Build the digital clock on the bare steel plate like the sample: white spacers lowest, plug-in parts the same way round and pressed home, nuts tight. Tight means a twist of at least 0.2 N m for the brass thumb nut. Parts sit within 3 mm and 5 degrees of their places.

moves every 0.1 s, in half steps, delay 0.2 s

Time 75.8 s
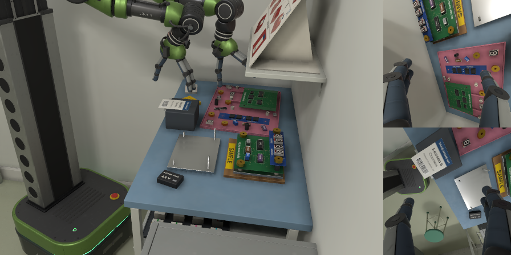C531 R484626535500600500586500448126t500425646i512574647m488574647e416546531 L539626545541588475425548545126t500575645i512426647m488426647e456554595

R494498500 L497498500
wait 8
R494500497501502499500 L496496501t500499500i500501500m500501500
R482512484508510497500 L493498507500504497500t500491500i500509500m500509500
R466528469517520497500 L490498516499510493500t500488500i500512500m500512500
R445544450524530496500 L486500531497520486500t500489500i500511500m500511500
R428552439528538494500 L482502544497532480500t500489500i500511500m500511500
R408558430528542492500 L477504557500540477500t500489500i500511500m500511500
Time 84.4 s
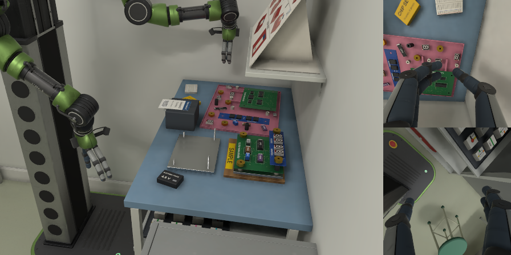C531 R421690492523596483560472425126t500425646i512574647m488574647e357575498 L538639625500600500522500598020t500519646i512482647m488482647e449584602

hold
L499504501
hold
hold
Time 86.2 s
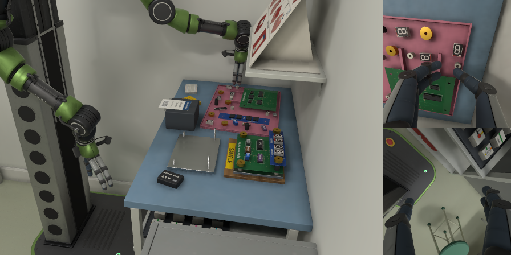C531 R422696492523596483560472425126t500425646i512574647m488574647e356580499 L552663629493599489523512597022t500520646i512481647m488481647e470581606

L499498499
hold
hold
hold
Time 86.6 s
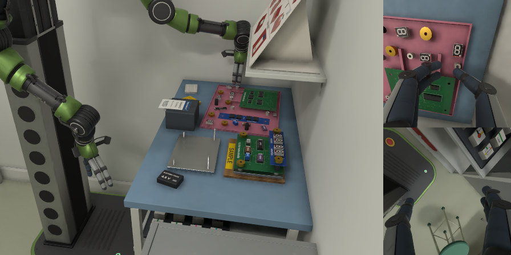C531 R421697492523596483560472425126t500425646i512574647m488574647e356580499 L552663629494599489523512597022t500520646i512481647m488481647e470581606

L500498500
hold
hold
hold
hold
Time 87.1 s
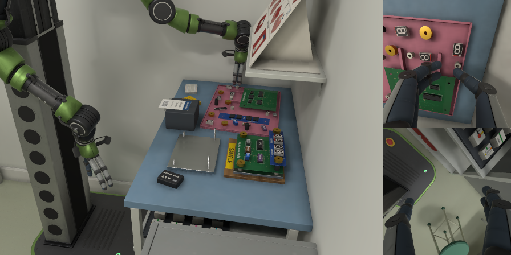C531 R421697492523596483560472425126t500425646i512574647m488574647e356580499 L552663629494599489523512597022t500520646i512481647m488481647e470580606

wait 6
L497498500
hold
hold
L497504500
L496510501
L496518501
L497522503500498500500
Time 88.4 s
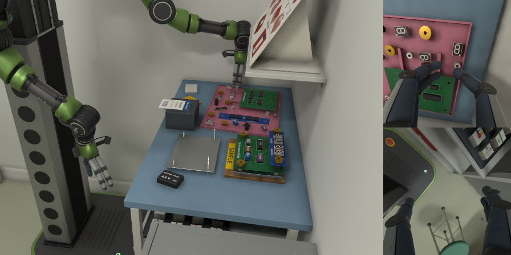C531 R421697492523596483560472425126t500425646i512574647m488574647e356580499 L552665629494599489523512597022t500520646i512481647m488481647e470580606

L499522501
L499516501
hold
hold
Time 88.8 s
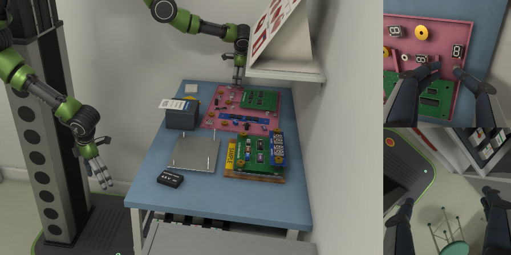C531 R421697492523596483560472425126t500425646i512574647m488574647e356580499 L552668629494599489522512597022t500520646i512481647m488481647e472579607

hold
L493500499
L489500497501502501500
L484500496
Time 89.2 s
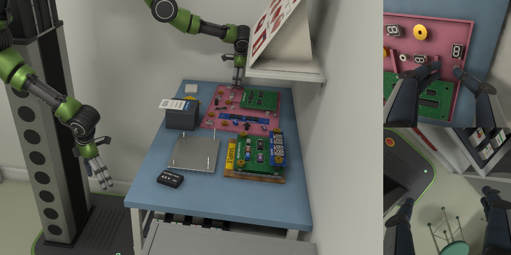C531 R421697492523596483560472425126t500425646i512574647m488574647e356580499 L552668629494599489522512597021t500520645i512481647m488481647e472579607

L479500496t500501500
L477500494
L476500496
L476500496
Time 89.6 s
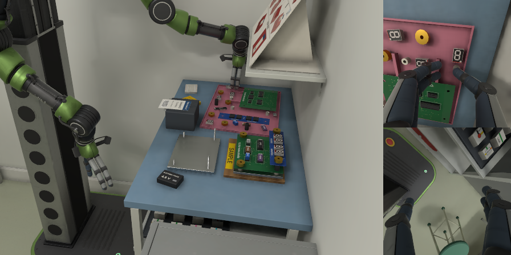C531 R421697492523596483560472425126t500425646i512574647m488574647e356580499 L549668628493599490523511597021t500520645i512481647m488481647e468581606

L476498496
L476500496
L477498494
L477498494
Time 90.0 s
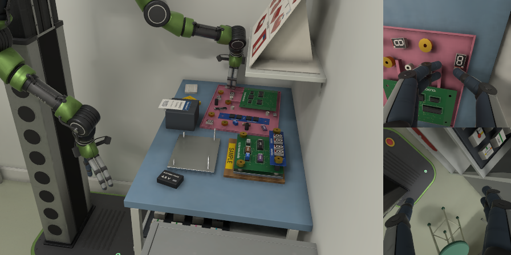C531 R421697492523596483560472425126t500425646i512574647m488574647e356580499 L545668628493599490523511597022t500520645i512481647m488481647e464584605

L475498494
L476500496
L476500496
L477500494
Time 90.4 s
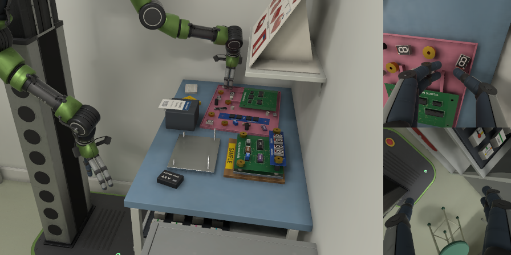C531 R421697492523596483560472425126t500425646i512574647m488574647e356580499 L541668627493599490523511597022t500520645i512481647m488481647e459586605

L476500496
L477500494
L480500497
L483498497
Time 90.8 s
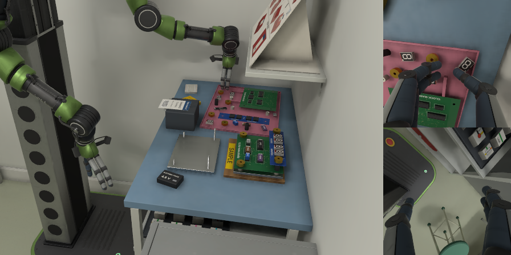C531 R421697492523596483560472425126t500425646i512574647m488574647e356580499 L538668626493599490523511597022t500520645i512481647m488481647e455588604

L489498497
L493500499
L496500499
hold
